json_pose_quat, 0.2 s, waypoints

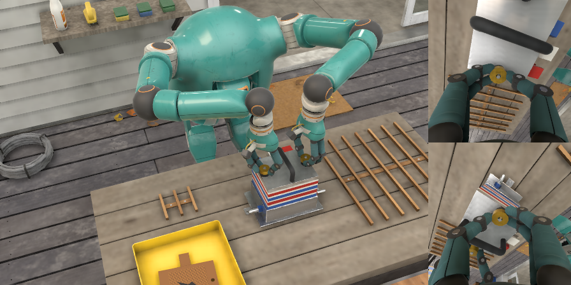R 559 -63 169, 1 7 -100, -80 -60 -4, 22, tips 0 -21 146, 12 18 146, -12 19 147. L 556 62 167, 0 -6 -100, -97 -26 2, 18, tips 0 18 144, 12 -17 146, -12 -19 146. Base. Camera 1437 -438 1146, -71 19 -68, 31 95 -5
{"right": {"position": [0.559, -0.063, 0.169], "rotation": [0.031, -0.895, 0.446, 0.011], "gripper": 0.022, "thumb": [0.000, -0.021, 0.146], "index": [0.012, 0.018, 0.146], "middle": [-0.012, 0.019, 0.147]}, "left": {"position": [0.556, 0.062, 0.167], "rotation": [0.026, 0.793, -0.608, 0.017], "gripper": 0.018, "thumb": [0.000, 0.018, 0.144], "index": [0.012, -0.017, 0.146], "middle": [-0.012, -0.019, 0.146]}, "base": [0.000, 0.000, 0.000]}

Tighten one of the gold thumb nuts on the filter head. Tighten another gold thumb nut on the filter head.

{"right": {"position": [0.558, -0.062, 0.169], "rotation": [0.030, -0.850, 0.526, 0.013], "gripper": 0.004, "thumb": [0.000, 0.006, 0.132], "index": [0.012, 0.000, 0.138], "middle": [-0.012, -0.001, 0.138]}, "left": {"position": [0.557, 0.064, 0.168], "rotation": [0.019, 0.649, -0.760, 0.026], "gripper": 0.004, "thumb": [0.000, -0.013, 0.128], "index": [0.012, 0.009, 0.135], "middle": [-0.012, 0.008, 0.134]}}
